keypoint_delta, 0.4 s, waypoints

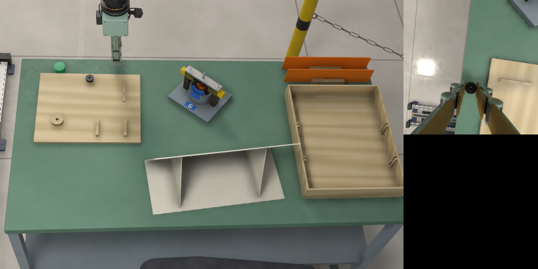R -120 1685 1414, 1 100 1, 7 1 -100, 27. Base. Camera 1740, 9 83 55, 99 -10 0

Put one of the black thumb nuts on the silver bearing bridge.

R624407458493500486503499511 B500500500
